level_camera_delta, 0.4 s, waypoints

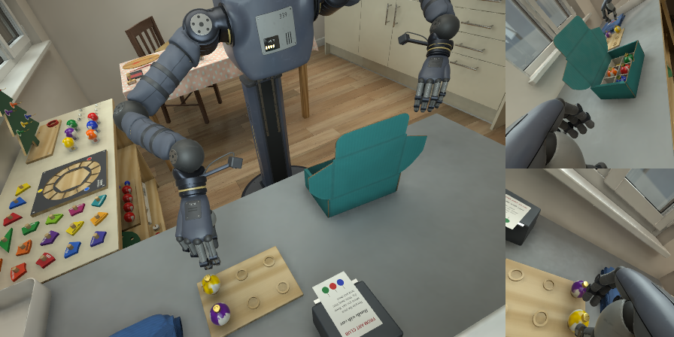R -182 531 352, 1 99 -11, 6 -11 -99, 32, tips 15 23 124, 23 70 125, 7 71 125, -10 40 66, -21 39 60. L 431 505 782, -9 98 -15, 48 17 86, 50, tips 15 -14 124, 22 -80 125, 4 -79 125, -13 -80 121, -28 -82 109. Base. Camera 1410, -12 65 75, 98 17 0

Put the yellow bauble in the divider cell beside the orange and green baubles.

R474520470498501500499t500500500i500500500r500500500l499500499 L500500500t500500500i500500500m500500500r500500500 B500500500
